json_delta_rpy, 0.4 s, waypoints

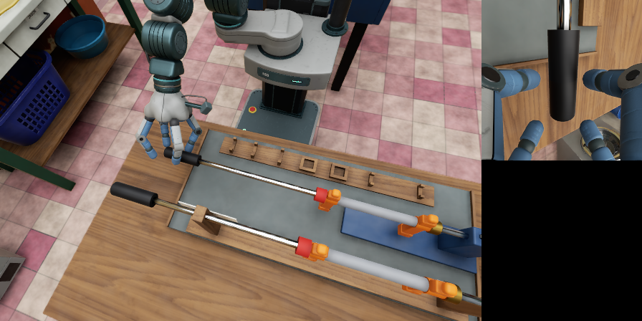R 569 -154 126, 57 3 -82, 61 -68 40, 72, tips 0 -45 157, 45 0 157, 0 45 158, -45 0 157. Base. Camera 767 156 681, -37 -20 -91, -34 94 -7

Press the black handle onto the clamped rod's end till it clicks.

{"arm": {"position": {"x": -24.3, "y": -1.6, "z": 36.5}, "thumb": {"thumb_x": 0.0, "thumb_y": 0.2, "thumb_z": 0.0}, "index": {"index_x": 0.1, "index_y": 0.0, "index_z": -0.1}, "middle": {"middle_x": 0.0, "middle_y": -0.1, "middle_z": 0.1}, "ring": {"ring_x": 0.5, "ring_y": 0.0, "ring_z": -0.5}}}
